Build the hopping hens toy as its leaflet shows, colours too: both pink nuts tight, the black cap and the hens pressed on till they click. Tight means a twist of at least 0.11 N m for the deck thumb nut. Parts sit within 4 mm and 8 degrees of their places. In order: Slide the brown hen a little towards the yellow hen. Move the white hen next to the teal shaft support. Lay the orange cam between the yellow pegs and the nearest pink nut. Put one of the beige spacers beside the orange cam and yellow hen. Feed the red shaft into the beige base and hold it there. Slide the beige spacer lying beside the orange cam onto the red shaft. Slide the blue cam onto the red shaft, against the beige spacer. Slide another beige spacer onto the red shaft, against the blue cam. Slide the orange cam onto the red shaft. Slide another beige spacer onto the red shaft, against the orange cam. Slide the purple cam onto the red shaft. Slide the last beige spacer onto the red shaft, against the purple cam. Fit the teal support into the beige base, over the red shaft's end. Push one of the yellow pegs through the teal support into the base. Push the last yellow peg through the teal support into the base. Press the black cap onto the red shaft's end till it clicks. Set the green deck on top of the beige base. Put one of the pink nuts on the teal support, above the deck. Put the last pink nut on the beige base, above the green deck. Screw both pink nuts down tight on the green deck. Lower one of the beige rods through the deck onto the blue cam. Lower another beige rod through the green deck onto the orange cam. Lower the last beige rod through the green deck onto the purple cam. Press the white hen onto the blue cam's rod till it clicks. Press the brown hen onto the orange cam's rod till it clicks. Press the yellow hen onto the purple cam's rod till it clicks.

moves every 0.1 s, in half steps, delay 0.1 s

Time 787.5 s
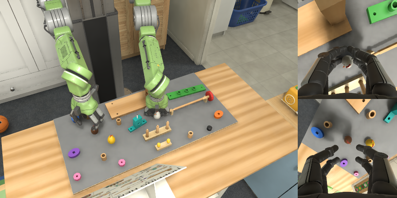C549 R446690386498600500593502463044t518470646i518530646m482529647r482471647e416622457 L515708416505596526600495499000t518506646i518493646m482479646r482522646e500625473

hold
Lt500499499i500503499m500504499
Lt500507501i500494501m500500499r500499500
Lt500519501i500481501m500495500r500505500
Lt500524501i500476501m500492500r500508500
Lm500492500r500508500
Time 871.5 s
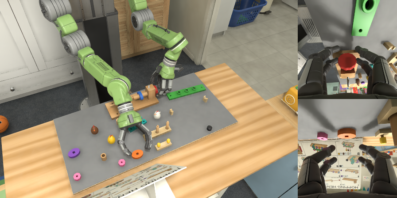C549 R495701362531556423593500538059t518462647i518538647m482538646r482463646e424654466 L517704446473595481540493409036t518526647i518474646m482470647r482530647e496656524

R496516505
hold
hold
hold
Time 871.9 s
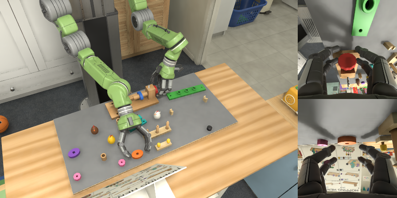C549 R495704362532556423593500538059t518462647i518538647m482538646r482463646e424654466 L517704446473595481540493409036t518526647i518474646m482470647r482530647e496656524

R497510501
R497518501500498500500
R497520501
R500512500
R499506502
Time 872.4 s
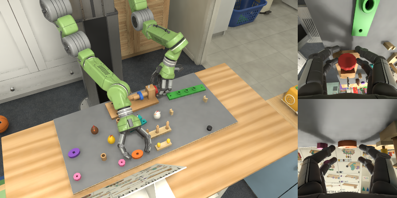C549 R495707362532556424592500539059t518462647i518538647m482538646r482463646e424654466 L517704446473595481540493409036t518526647i518474646m482470647r482530647e496656524

R499502502
hold
hold
Rt500506500i500494500m500495500r500506500
Rt500511500i500489500m500489500r500511500
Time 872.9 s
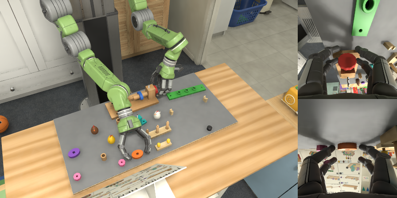C549 R495708362532556424592500539059t518462647i518537647m482538646r482463646e425654466 L517704446473595481540493409036t518526647i518474646m482470647r482530647e496656524

R497500501499500502500t500504499i500494499m500494499r500505499
Rt500508498i500485497m500487498r500513498
Rt500514496i500477494m500481495r500519495
Rt500515497i500477494m500481495r500520495
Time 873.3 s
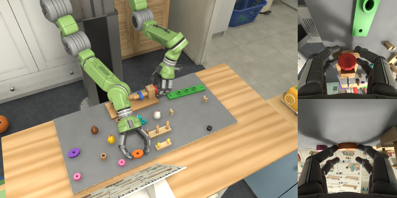C549 R495708362532556424592500539046t518470646i518531646m482529646r482471646e425654466 L517704446473595481540493409036t518526647i518474646m482470647r482530647e496656524

Rt500515496i500477494m500486496r500514496
Rt500515496
Rt500513497i500479495m500500501r500500501
Rt500510498i500483497m500505503r500494503
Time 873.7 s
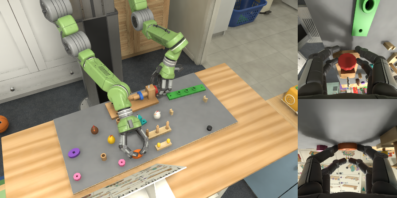C549 R495708362532556424592500539043t518472646i518530646m482510641r482491641e425654466 L517704446473595481540493409036t518526647i518474646m482470647r482530647e496656524

Rt500508499i500487498m500509504r500491504
R496484503502502501500t500505499i500490499m500511503r500489503
R495456506504506502500t500504499i500492499m500509502r500491502
R489436514513514504500i500493499m500507501r500493501
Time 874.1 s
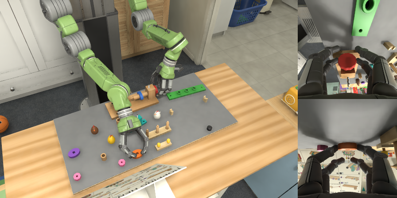C549 R495707362531557424592500538043t518471647i518530647m482517644r482483645e424654466 L517704446473595481540493409036t518526647i518474646m482470647r482530647e496656524

R476436526527526509500t500505499m500503501r500497501
R469448536535536510500t500509498i500488497m500497499r500503499
R466468539540540510500t500513497i500482495m500490497r500511497
R463484540543542507500t500516495i500477493m500485495r500515495
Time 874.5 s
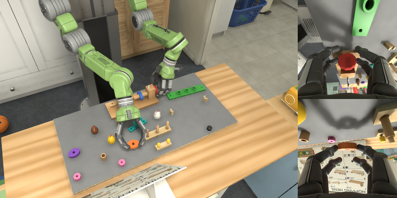C549 R490696367517569430597500523044t518471647i518530647m482522645r482478646e426651466 L517704446473595481540493409036t518526647i518474646m482470647r482530647e496656524

R461494539545542504500t500515496i500479494m500490497r500510497
R459498540544542501500t500512497i500483496m500499500r500501500
R459500540543542498500t500508498i500487497m500507502r500493502
R456502541543542494500t500506499i500489498m500510503r500490503
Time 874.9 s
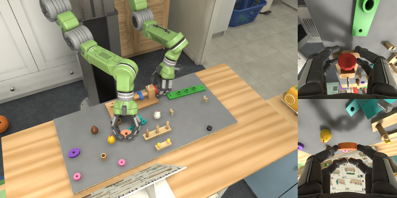C549 R482695376497588452600500494042t518471646i518530647m482510642r482490642e430645462 L517704446473595481540493409036t518526647i518474646m482470647r482530647e496656524

R456502541542540491500t500505499i500491499m500510503r500490503
R455504543543540489500t500505499i500493499m500507502r500492502
R454504545542540487500t500506499i500491499m500503501r500497501
R452504545542542482500t500509498i500487497m500497499r500503499
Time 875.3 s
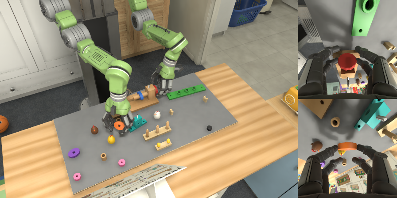C549 R473696385493598480594500466044t518471647i518530647m482521645r482479645e429640458 L517704446473594481540493409036t518526647i518474646m482470647r482530647e496656524

R451506547539542479500t500512497i500483496m500492498r500508498
R452506548537542478500e458500504
R452508550536540475500t500511497i500484496m500496499r500504499e454508513
R453508551534540472500t500508498i500487497m500502500r500498500
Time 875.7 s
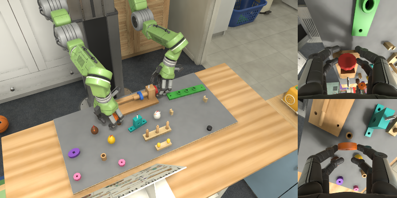C549 R464698396506600507580500440043t518471647i518530647m482516644r482484644e421639458 L517704446473594481540493409036t518526647i518474646m482470647r482530647e496656524

R454512553530540470500t500506499i500490498m500506502r500494502
R456514554528540469500t500505499i500492498m500507502r500493502
R461518554526538468500t500504499i500493499m500507502r500494502
R471524546520532472500i500494499
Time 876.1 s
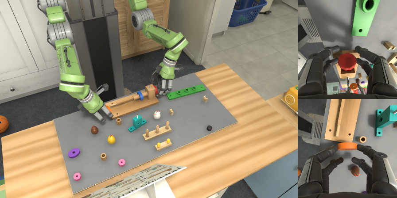C549 R455700407531592523560500420044t518471647i518530647m482520645r482480645e410641465 L517704446473595481540493409036t518526647i518474646m482470647r482530647e496655524

R485530535512522479500t500507498i500490497m500499499r500501499
R495524520507512490500t500510498i500487497m500494498r500505498
R499514511504504495500t500508498i500489498m500496499r500503499
R500504504i500490498m500499500r500501500
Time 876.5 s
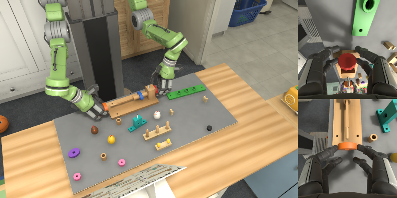C549 R452705414548584525545501411043t518471647i518530647m482521645r482479645e405645473 L517704446473595481540493409036t518526647i518474646m482470647r482530647e496655524

R499502502500500500500t500507498r500499500
R499500502i500490498m500502500r500498500
Rt500506499i500491498
hold
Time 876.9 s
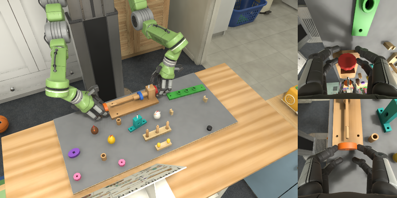C549 R452706414549583525545501411043t518471646i518530647m482520645r482480645e405645473 L517704446473595481540493409036t518526647i518474646m482470647r482530647e496655524

R505498504t500507499i500489498r500501500
R514498509501502498500t500508498m500499500r500502500
R518498513
R518498513
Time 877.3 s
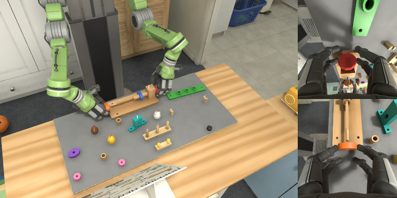C549 R454706415550583525544501410043t518471647i518530647m482521645r482480645e405645474 L517704446473595481540493409036t518526647i518474646m482470647r482530647e496655524

R521498512t500507498r500499500
R523498511t500506499i500490498m500501501
R524498514
R524498514r500499500
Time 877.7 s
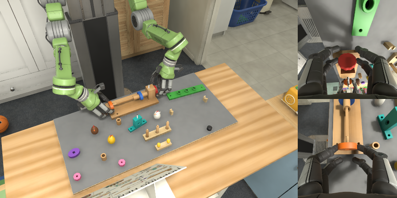C549 R458706418550583525544501410044t518471647i518530647m482521645r482480645e405645475 L517704446473595481540493409036t518526647i518474646m482470647r482530647e496655524

R523498513i500491498m500501500
R521498512r500499501
R524502516t500507498i500490498r500501500
R531502519t500508498i500488497m500499500
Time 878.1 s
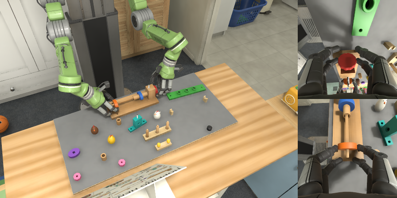C549 R463705420550583525544501410044t518471647i518530647m482521645r482479645e406645476 L517704446473595481540493409036t518526647i518474646m482470647r482530647e496655524

R543502525501500498500t500509498i500487497r500503499
R556502531t500510497i500485496m500497499r500503499
R559502530t500511497i500484496r500504499
R551500527m500499500r500502500
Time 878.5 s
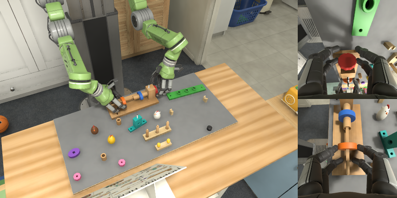C549 R473706425550583525544501410043t518471646i518530647m482518644r482482644e407646478 L517704446473595481540493409036t518526647i518474646m482470647r482530647e496655524

R539500521m500501501r500499500
R525500517t500508498i500487497m500504502r500495502
R514500511t500506499i500490498m500507503r500492502
Rr500495502
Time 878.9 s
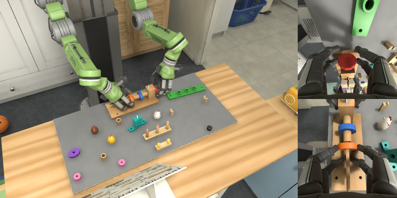C549 R480706428550583525544501410043t518471646i518530647m482518644r482482644e409646478 L517704446473595481540493409036t518526647i518474646m482470647r482530647e496655524

R501502503t500508498i500488497m500503501r500498500
Rt500510497i500486496m500500501r500503499
Rr500504499
Rt500511497i500484496m500499500r500506499
Ri500483496m500499500
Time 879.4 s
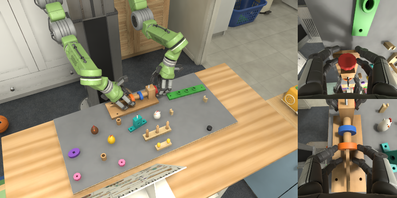C549 R481705429550583525544501410043t518471646i518530647m482519645r482481644e409646478 L517704446473595481540493409036t518526647i518474646m482470647r482530647e496655524

Rt500506499i500491499r500501500
Rt500499500i500500501m500501500r500497500
Ri500501500r500496500
Rt500498500i500501500m500503501r500495501
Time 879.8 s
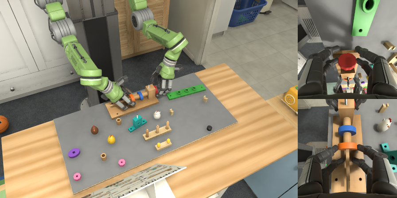C549 R481705429550583525544500410044t518471647i518531647m482518644r482484644e409646478 L517704446473595481540493409036t518526647i518474646m482470647r482530647e496655524

Rt500498500i500502499m500503501r500496501
Rt500497500i500502500m500504501r500496501
Rt500492500i500508500m500518502r500484502
Rt500494500i500507500m500523502r500479502
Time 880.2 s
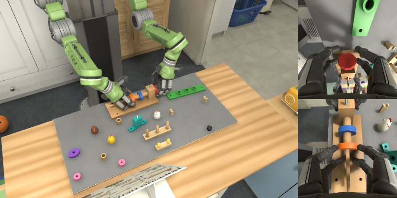C549 R481706429550583525544501410049t518468647i518533647m482519644r482480644e409646478 L517704446473595481540493409036t518526647i518474646m482470647r482530647e496655524

Ri500504499m500525501r500477501
Rm500521501r500481501
Ri500499500m500516500r500486500
Rm500511501r500492500
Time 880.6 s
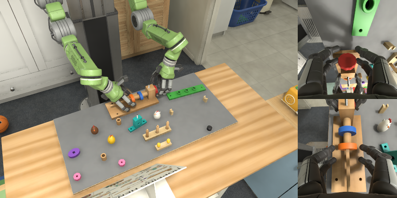C549 R481705429550583525544500410061t518462647i518538646m482540645r482459646e409646478 L517704446473595481540493409036t518526647i518474646m482470647r482530647e496655524

Rm500506501r500496500
Rm500503501r500506501
Rm500501501r500509501
Rm500500501r500509500
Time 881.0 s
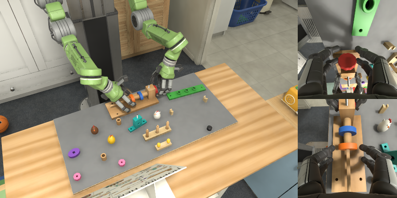C549 R481705429551583525544500410060t518462647i518538647m482546646r482453646e409646478 L517704446473595481540493409036t518526647i518474646m482470647r482530647e496655524

Rm500499501r500507500
R499494502t500506500i500494500m500495501r500499500
R499478502t500511500i500489500m500488501
R499452493501498503500t500512500i500488500m500488500r500499500
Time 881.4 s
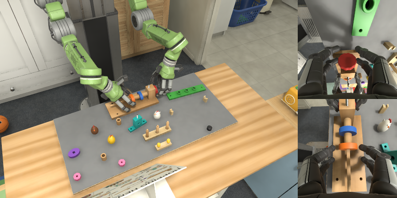C549 R481705429550583525544501410055t518465647i518535647m482543647r482456647e409646479 L517704446473595481540493409036t518526647i518474646m482470647r482530647e496655524

R496426485497494507500t500505500i500495500m500488500
R491430463490488515500t500504500i500495500m500488500
R485454430485478526500t500508498i500488497m500488498r500514499
R482478405479472534500t500502500i500498500m500498500r500502500
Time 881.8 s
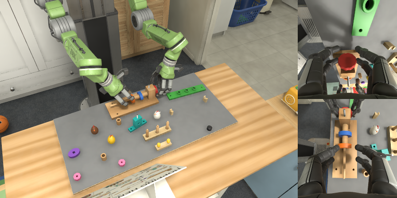C549 R480692423542587524549500413036t518474647i518526647m482528647r482455647e411641475 L517704446473595481540493409036t518526647i518474646m482470647r482530647e496655524

R478492394475468539500m500498500r500505500
R477502396471468537500i500504501r500506500e554484428 Le500498500
R476504398467468535500r500512500
R473504398465468532500r500512500
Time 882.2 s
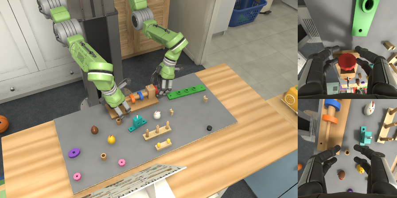C549 R474692401514598514567501426032t518476647i518524647m482525647r482464647e422635458 L517704446473595481540493409036t518526647i518474646m482469647r482530647e496655524

R472502398463468531500t500508498i500488497m500487497r500511498
R471508399462468528500t500499500i500501500m500500499r500505500
R472512402459468525500t500498500i500502500m500502500
R473524409461470521500i500506501
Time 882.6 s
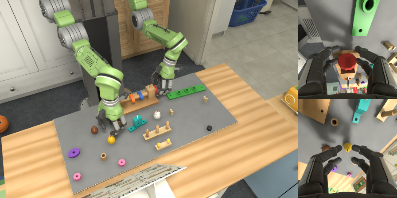C549 R468693379492599491582501443026t518478646i518520646m482520645r482476646e429634449 L517704446473595481540493409036t518526647i518474646m482470647r482530647e496655524

R476542422465474517500m500503501
R480552444474482512500
R489550472484490506500
R495536491
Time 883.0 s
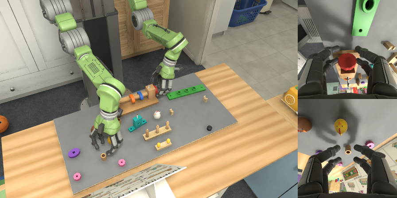C549 R464701364484594470590501456033t518475646i518524646m482524646r482475647e431638447 L517704446473595481540493409036t518526647i518474646m482470647r482530647e496655524

R497522501496498500500
hold
hold
R499500502
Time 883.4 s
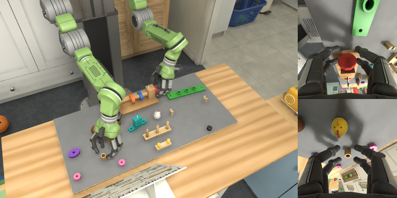C549 R463705363484593468590500457033t518475646i518524646m482524646r482475647e430639447 L517704446473595481540493409036t518526647i518474646m482470647r482530647e496655524

hold
hold
R499510502
R499520502
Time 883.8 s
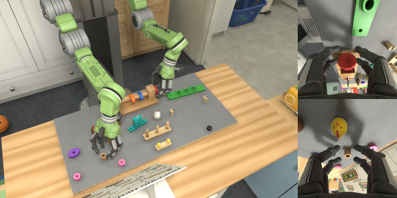C549 R463705363485593468590500457033t518475646i518524646m482524646r482475647e430640448 L517704446473595481540493409036t518526647i518474646m482470647r482530647e496655524

R499520502
R499512502
R499506502
hold
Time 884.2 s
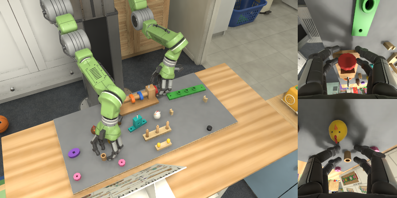C549 R463709363485593468590500457033t518475646i518524646m482524646r482475647e431640447 L517704446473595481540493409036t518526647i518474646m482470647r482530647e496655524

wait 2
Ri500501501
hold
R496500503
hold
R497502501
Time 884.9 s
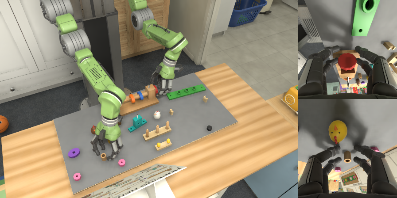C549 R463709363485593468590500457033t518475646i518524647m482524646r482475647e430640447 L517704446473595481540493409036t518526647i518474646m482470647r482530647e496655524

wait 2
Rt500504500i500495500m500495500r500505500
hold
Rt500504500m500495500r500505500
Rt500504500i500495500m500495500r500505500
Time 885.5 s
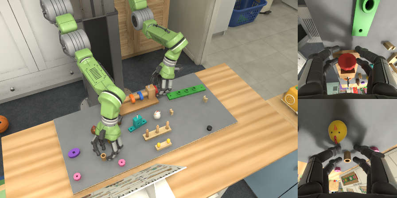C549 R464709363485593468590500457029t518478646i518523647m482521647r482479647e430640447 L517704446473595481540493409036t518526647i518474646m482470647r482530647e496655524

Rt500504500i500495500m500495500r500505500
Rt500504500i500494500m500495500r500505500
Rt500504501i500494500m500499500r500501500
Rt500504500i500493499m500500499
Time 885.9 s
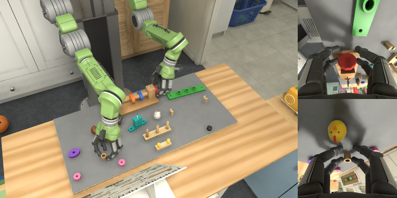C549 R464709363485593467590499457022t518483646i518521647m482517647r482482647e430640447 L517704446473595481540493409036t518526647i518474646m482470647r482530647e496655524

Rt500505500i500493499
Rt500505500i500493499r500501499
Rt500505500i500494499
Rt500505500i500494499m500501500
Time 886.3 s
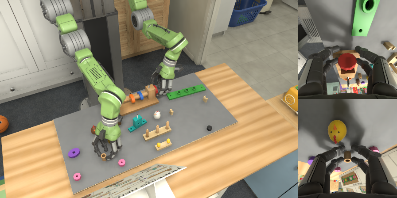C549 R464709363485593467590499457012t518489647i518517647m482518646r482482647e430640447 L517704446473595481540493409036t518526647i518474646m482470647r482530647e496655524

Rt500505500i500494500
Rt500504500
Ri500495500
Ri500494499
